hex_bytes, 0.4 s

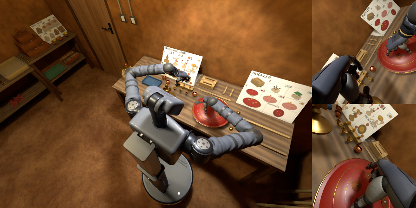R 279 1049 718, 0 100 0, 7 0 100, 71, tips 16 -11 123, 15 106 124, 6 43 74, -10 40 66, -21 39 59. L 103 853 805, 0 100 0, -90 0 -44, 29, tips 16 -17 107, 17 -77 108, 6 -44 74, -10 -40 66, -21 -39 60. Base. Camera 1165, -10 80 59, 99 12 0

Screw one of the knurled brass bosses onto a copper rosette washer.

6BE71A8038028018D57227F88B480A806767810800800800800800800800800800800800800800800800B32800800800800800800800800800800800800800800800800800800
